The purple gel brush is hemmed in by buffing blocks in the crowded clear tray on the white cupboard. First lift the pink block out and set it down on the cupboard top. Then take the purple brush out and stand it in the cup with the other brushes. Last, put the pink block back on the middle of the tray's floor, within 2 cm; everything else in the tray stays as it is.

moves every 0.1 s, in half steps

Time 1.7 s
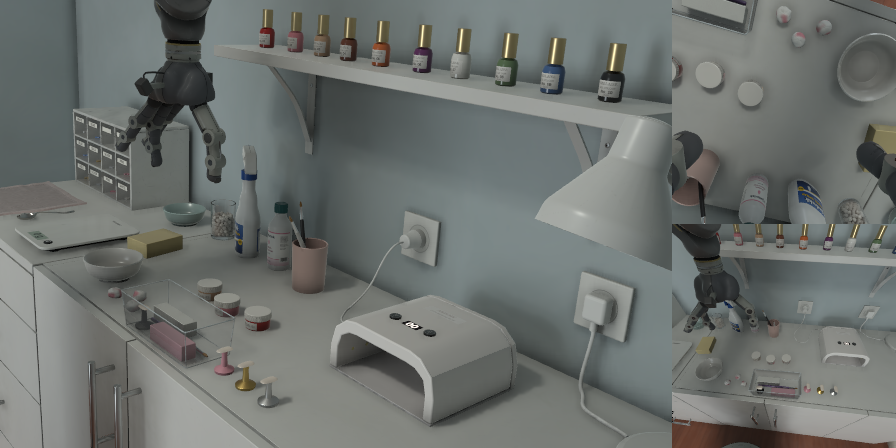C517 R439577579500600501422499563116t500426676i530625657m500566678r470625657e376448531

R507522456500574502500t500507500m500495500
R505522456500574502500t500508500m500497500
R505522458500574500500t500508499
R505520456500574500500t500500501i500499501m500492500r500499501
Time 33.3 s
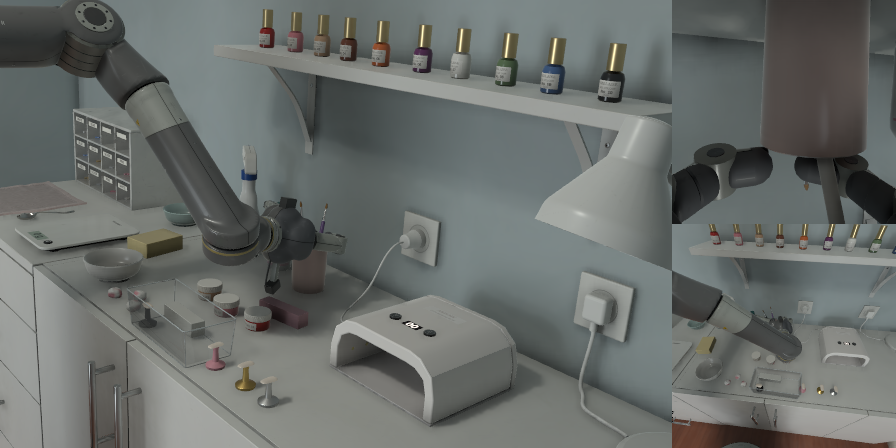C517 R501610592550525583415497553014t500480657i530624658m500518660r470624658e403525567

hold
R500492502i500502498r500502498
R500482502
R500466502
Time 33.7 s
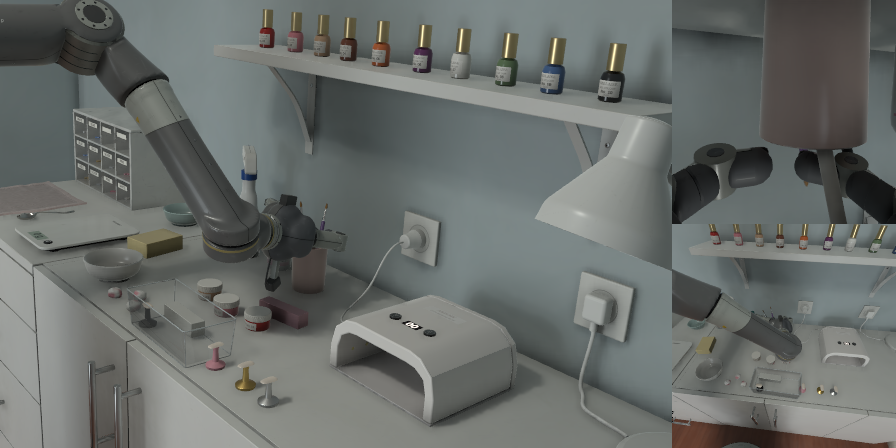C517 R501609592550525583415497553014t500480657i530623659m500518660r470623659e402523567

R502452502t500496500m500505500e488468510
R502440504t500487500m500513500e486466512
R502436506t500482504m500520507
R500434502504508504500t500481513m500521517
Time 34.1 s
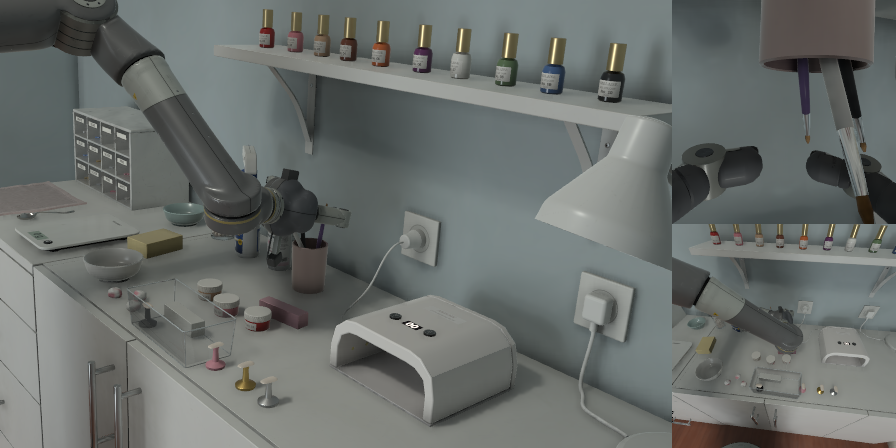C517 R502597593550525583415497553036t500470658i530623659m500529662r470623659e399515569

R498440496508516510500t500473517m500526516
R492456490512526518500t500472513m500521508
R490470484513536524500m500518503
R488480482515540526500
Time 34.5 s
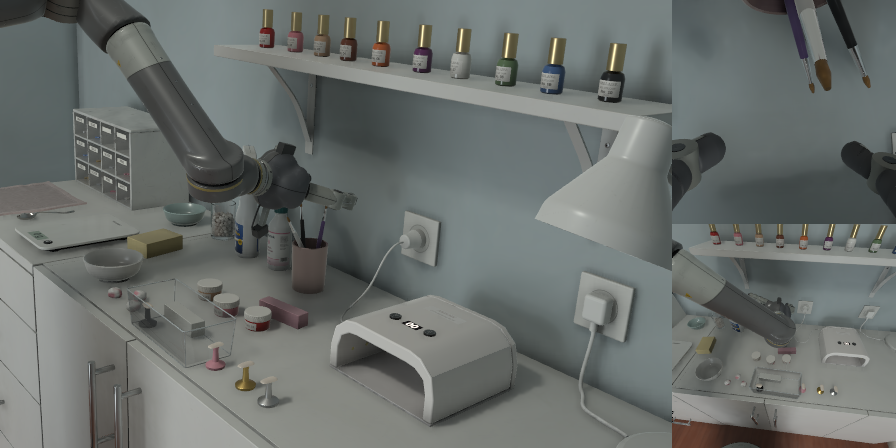C517 R501586591562526574428482567095t500439676i530623659m500558677r470623659e392503573

R489484480517540526500
R487488474517538526500t500499499
R487492472517538526500
R485496472517540526500e458460511
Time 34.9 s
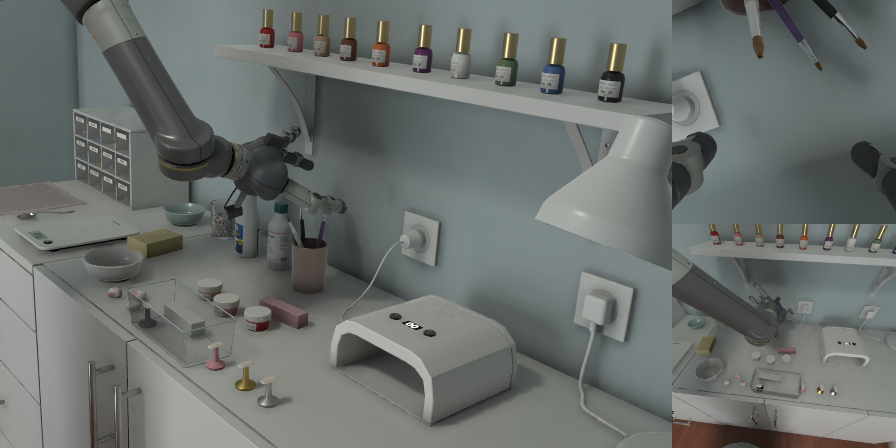C517 R498584585576531557456460580104t500436676i530623659m500563678r470623659e383492575

R485496472517540526500e460460507
R487498470517540526500t500499500e466458499
R487500468519538526500e470460495
R487502470519538526500e472462493
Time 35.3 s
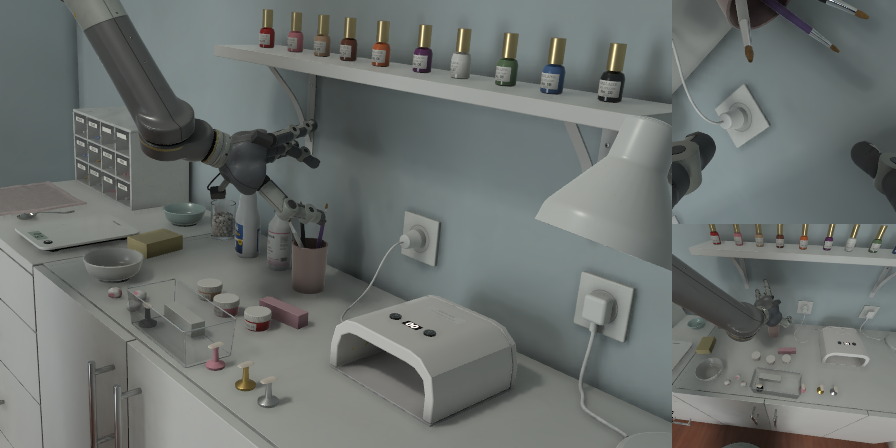C517 R495584578583540538491442581105t500435676i530623659m500563678r470623659e376483575

R487506470517540526500e478462487
R487508470517540526500e484462484
R487508468519538526500e488464482
R487510468519538524500e495468478
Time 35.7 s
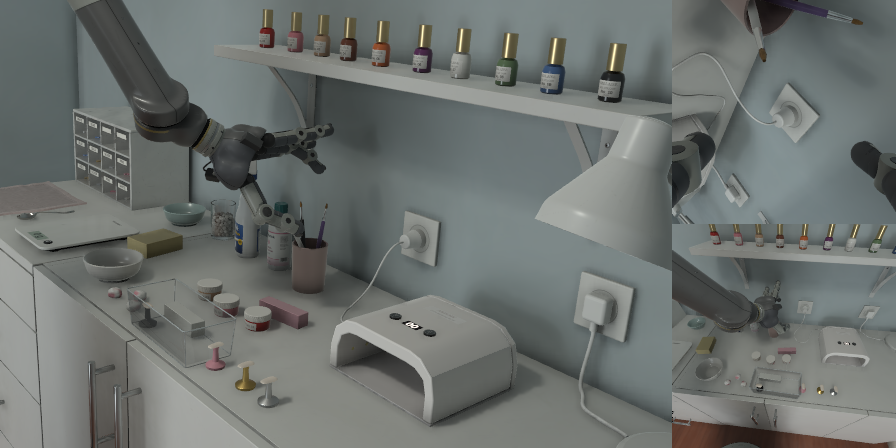C517 R492586570583552520526432569105t500435676i530623659m500563678r470623659e372475572

R487512470517540524500e499470476
R489516472517540526500e505474474
R491518472517538526500e513480474
R493522474517538526500e519484472
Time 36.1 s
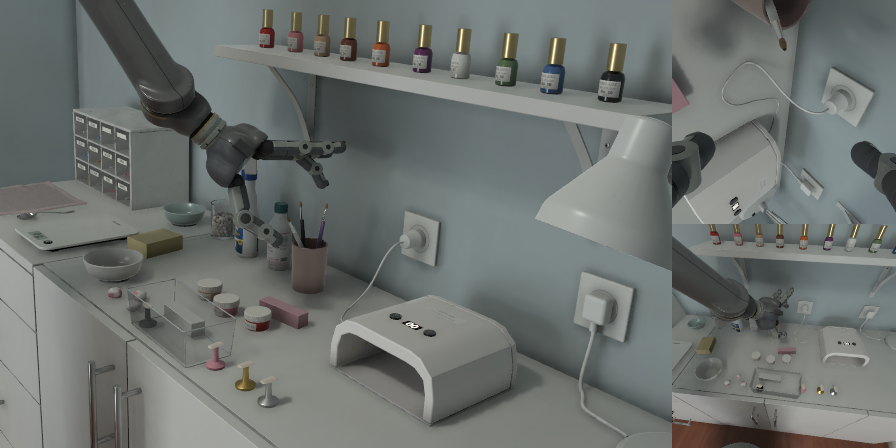C517 R489590563575566505557432546105t500435676i530623659m500563678r470623659e373469567

R493524476519540526500e523488471
R493524478519540526500
R495524480517538526500
R496526484515538526500
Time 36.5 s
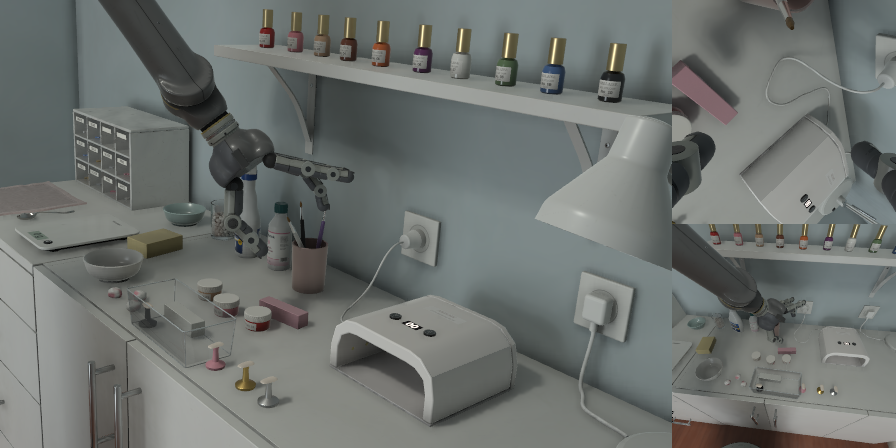C517 R487595558561579495579441516105t500435676i530623659m500563678r470623659e379468561

R498530486515540528500
R498532488515540528500
R500532490515540526500
R500532492515538526500
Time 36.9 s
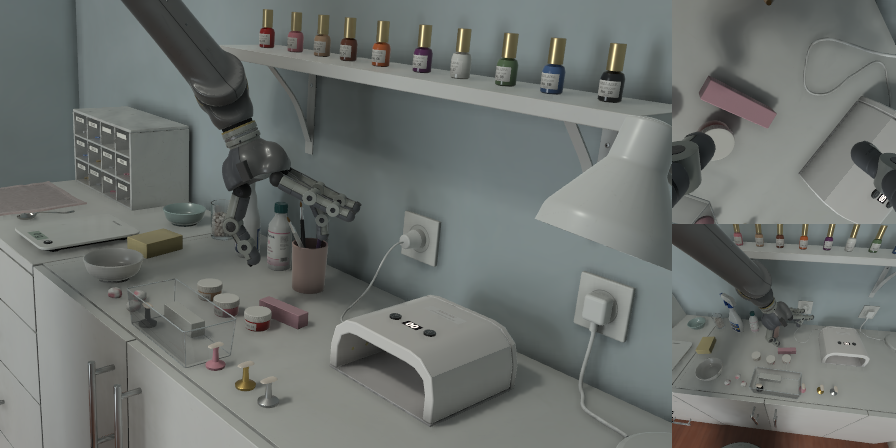C517 R487603555540591489589458483105t500435676i530623659m500563678r470623659e387472558

R500532494515538528500
R502532492513540528500
R502532496513538528500
R502532498513536528500
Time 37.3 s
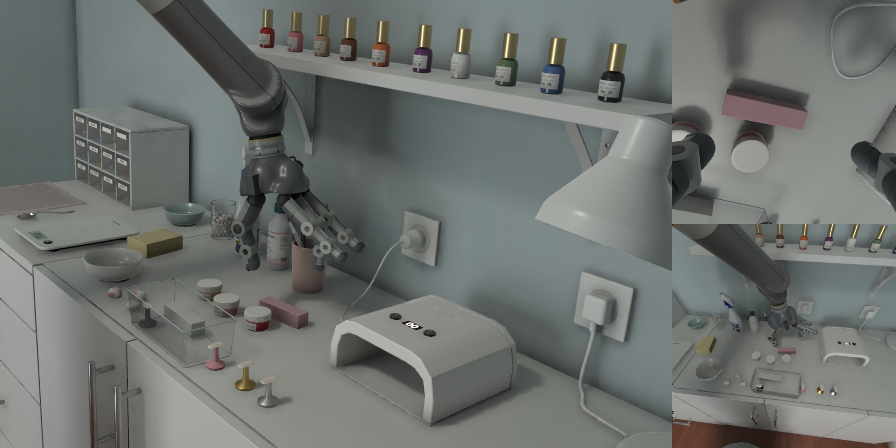C517 R486610554517598491586481453105t500435676i530623659m500563678r470623659e397481554

R502530498511534526500
R502524498507526520500
R502514500506516512500
R500506500
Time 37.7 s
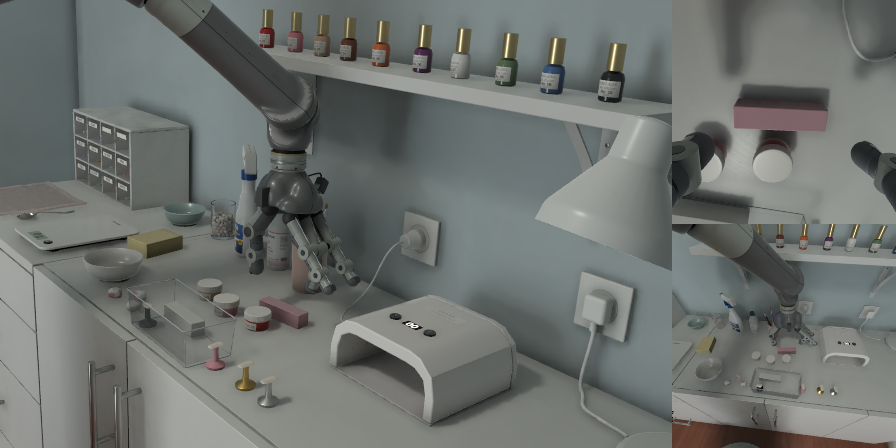C517 R487615554500600495577497436105t500435676i530623659m500563678r470623659e405491551

hold
R498500500500500500500
hold
hold
R500506498t500501500m500499500
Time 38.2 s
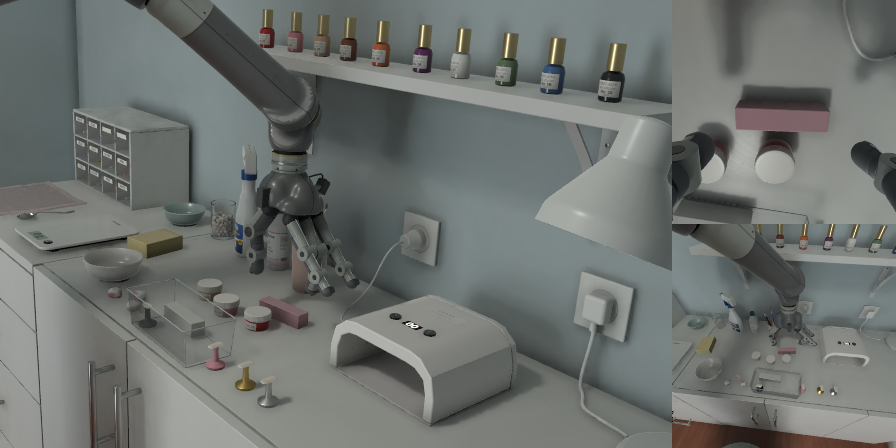C517 R486615554500600496576497435105t500435676i530623659m500563678r470623659e405491551

R502514500498500502500
R502526502496500504500
R504534504494500504500
R502540504494500504500
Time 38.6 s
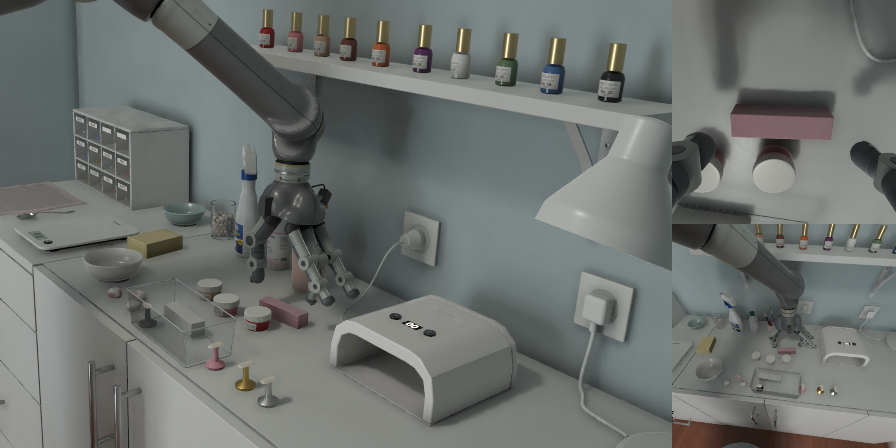C517 R487621555497600493576498435104t500435676i530623659m500563678r470623659e407497552

R502542502496500504500
R502536500
R502526500498502500500
R500516500
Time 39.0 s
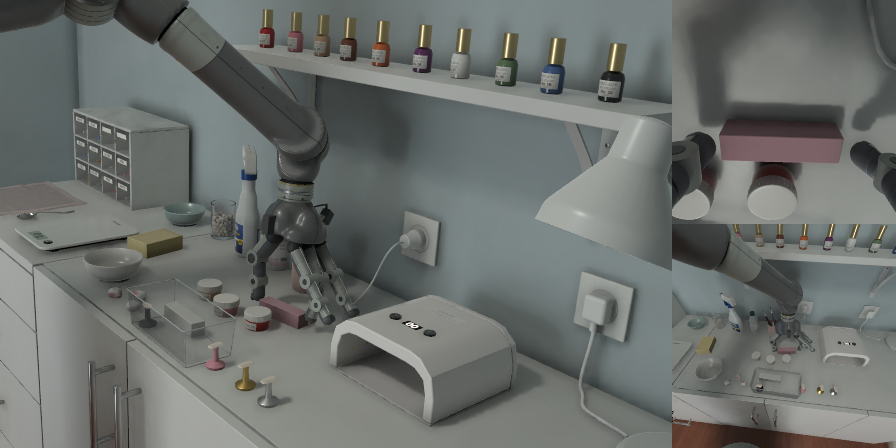C517 R487628555495599490576498435104t500435676i530623659m500563678r470623659e409504553

R500508502500500500500
R500504500
hold
Rt500504500i500502498m500496500r500502498
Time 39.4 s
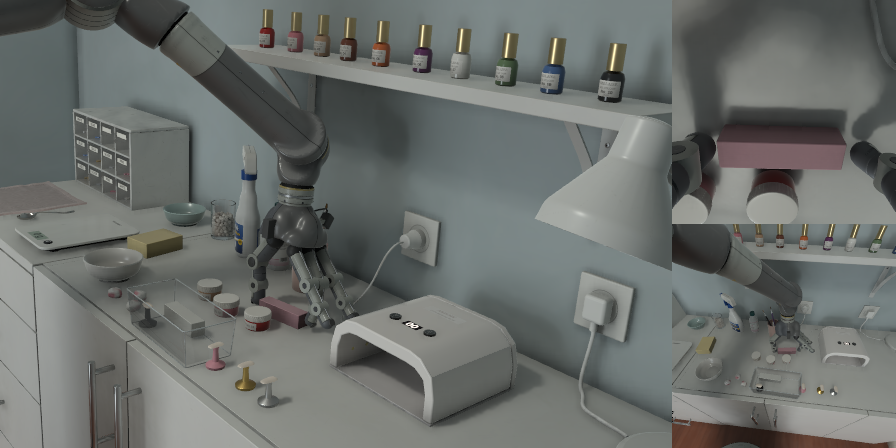C517 R487630555495599490576498435104t500435676i530623659m500563678r470623659e409506553

Rt500505500m500495500
Rm500495500
Rt500503500m500495500
hold
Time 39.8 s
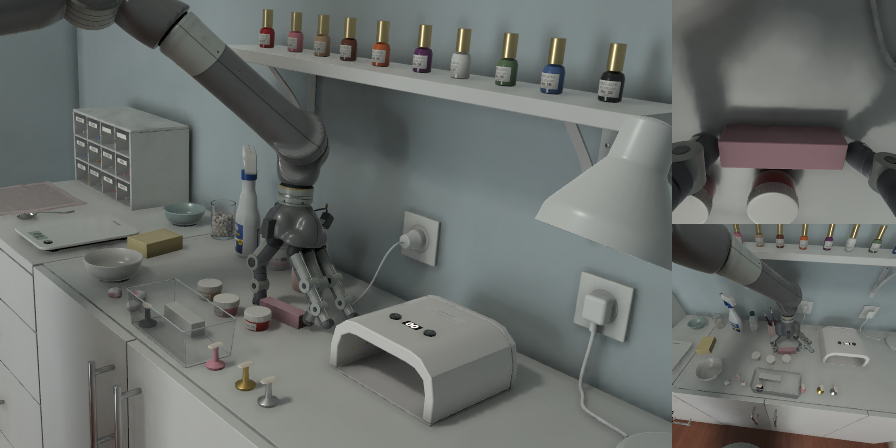C517 R487630555495599490576498435094t500439676i530622659m500556678r470622660e409505553

Rt500502500
Rt500503500
Rt500499500m500499500
Rt500501500i500501499m500496500r500501499
Ri500499501r500499500
Ri500499501m500496500r500499501
Rt500502500i500499501m500496500
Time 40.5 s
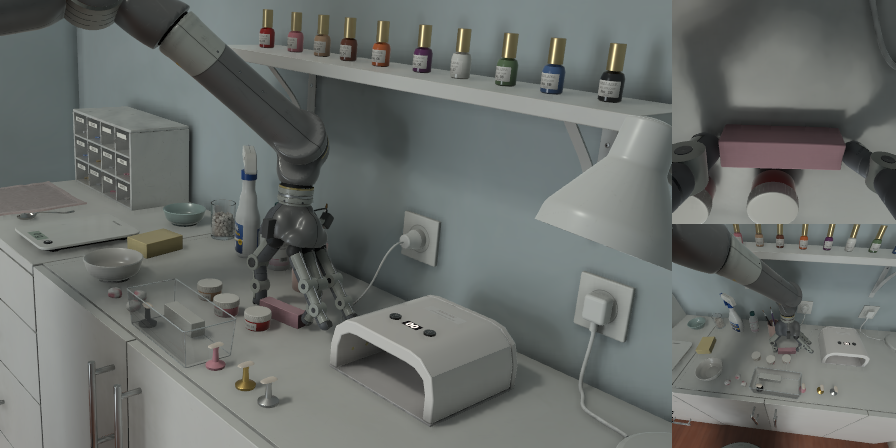C517 R487630555495599490576498435091t500440676i530621661m500555678r470618663e409505553

Rr500502499
R500498500i500499501
R498490500t500503500
R498476498r500498502
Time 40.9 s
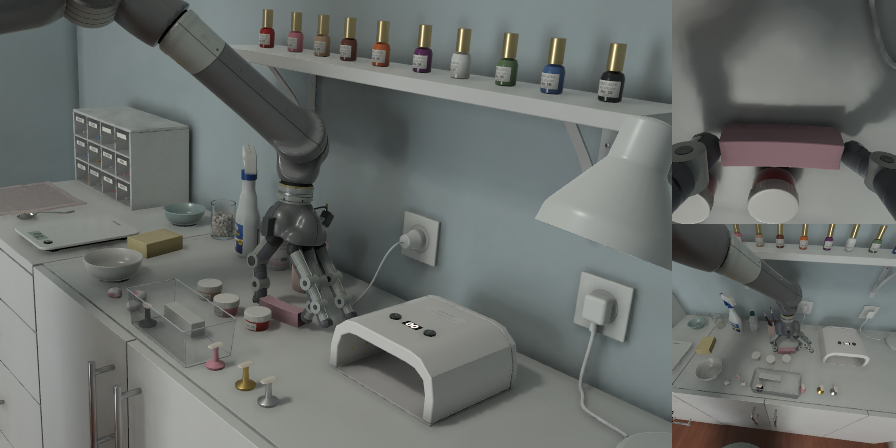C517 R487628555495599490576498435090t500440675i530620661m500554678r470619661e409505553

R496454496r500496503
R494436492m500496500r500498502
R484428484r500500499
R475426473r500500499
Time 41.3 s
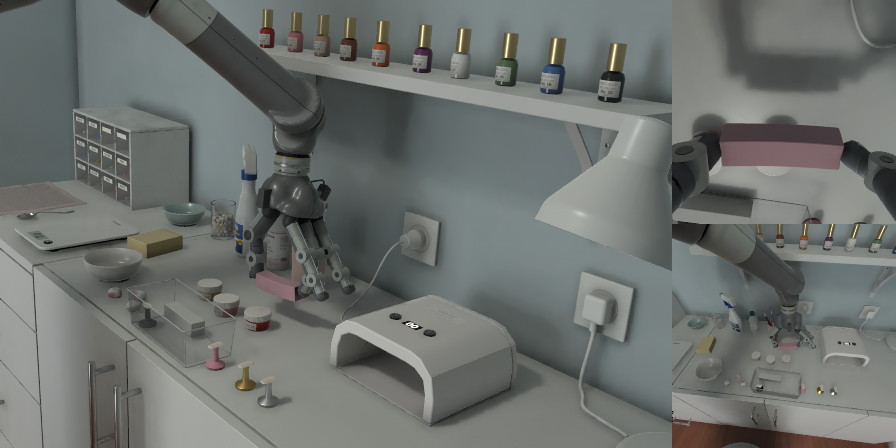C517 R485614552496599491576497435090t500441675i530620661m500554678r470617664e406494552

R459440465500504500500
R445462459500508500500r500499501
R435482452500510502500
R429492448500512502500
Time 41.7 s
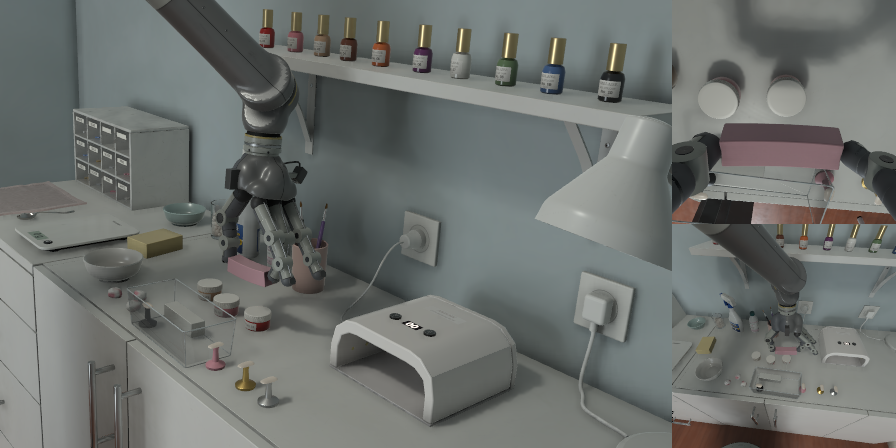C517 R472607543495600492572497430090t500441675i530620661m500553678r470616664e398479550

R423498446500512500500e470446481
R421498448500512500500e473448479
R425498450500512500500
R435500454500512500500
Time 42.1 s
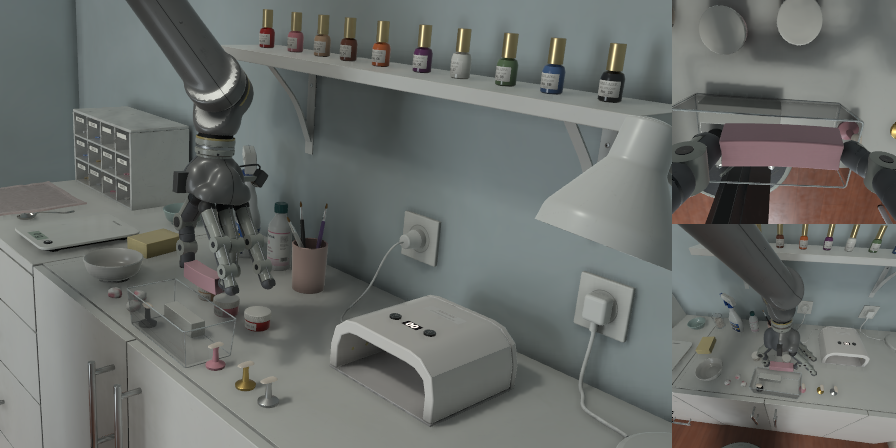C517 R456607531496600493565497424090t500441675i530620661m500553678r470616664e392467546

R451500467500508502500
R469500479500504502500
R486500490
hold
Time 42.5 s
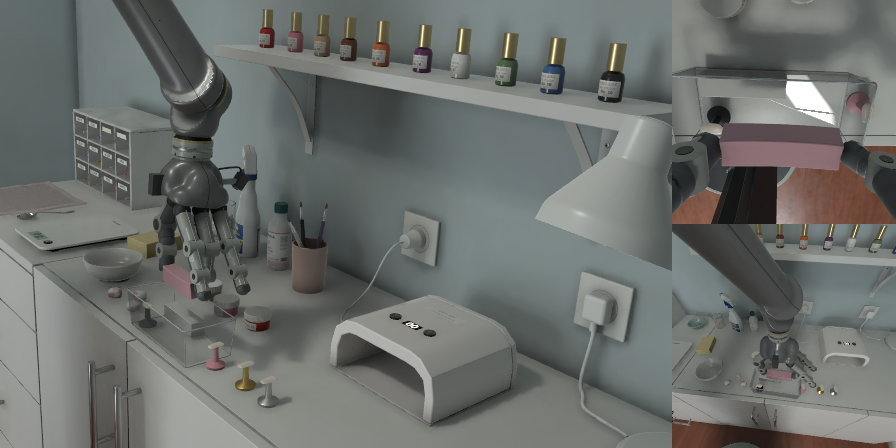C517 R450607527495600493563498422090t500441675i530620661m500553678r470616664e389463544

hold
hold
hold
R500508500
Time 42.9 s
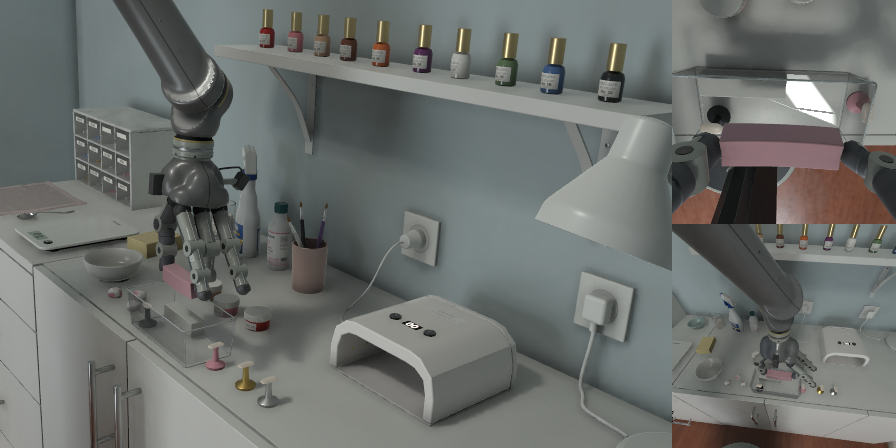C517 R450607527495600493563498422090t500441675i530620661m500553678r470616664e389464544

R500518500502502498500
R498534500504502494500
R496546498506500492500
R496550496504500492500
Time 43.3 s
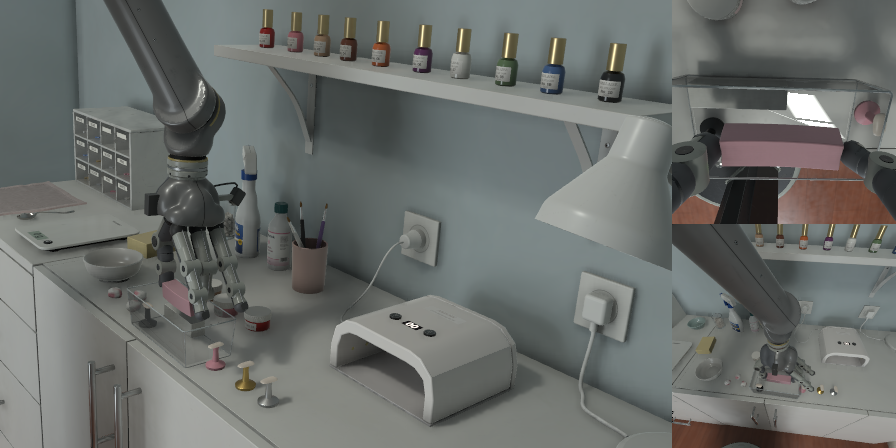C517 R449615527499600496562498422090t500441675i530620661m500553678r470615664e393466542

R496548496504500494500
R496546498
R496540498
R498534498
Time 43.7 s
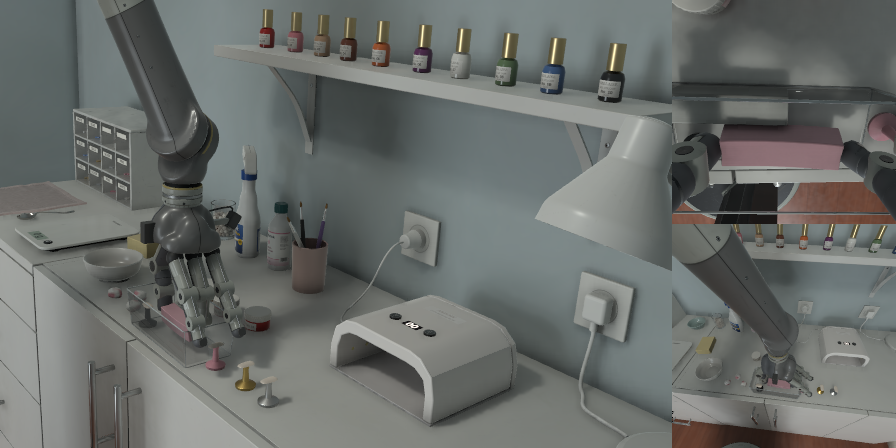C517 R449625527500600497562498422090t500441675i530620661m500553678r470615664e398471541

R498528500
R500518500
R500510500
Rt500501500i500501499m500499500r500502498
